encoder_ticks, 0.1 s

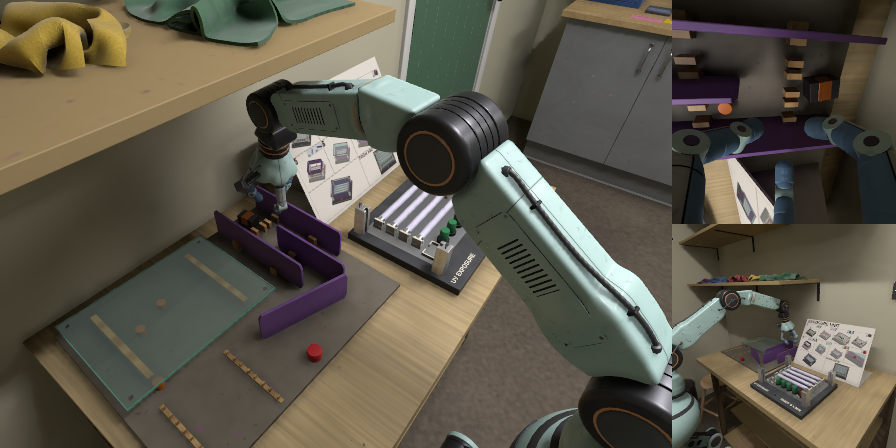R joints 7 39 58 -3 59 23, 665 -100 112, 22 -10 -97, 85 -47 24, 43, tips 0 -29 146, 26 15 147, -26 15 147. Torso joints 171. Base. Camera 116 413 690, 44 -61 -66, -80 -60 2
2128,2496,2706,2010,2715,2314,43,0,-29,146,26,15,147,-26,15,147,171,0,0,2048

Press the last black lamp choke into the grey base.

2110,2573,2591,2000,2735,2440,43,0,-29,146,26,14,147,-26,15,146,171,0,0,2048
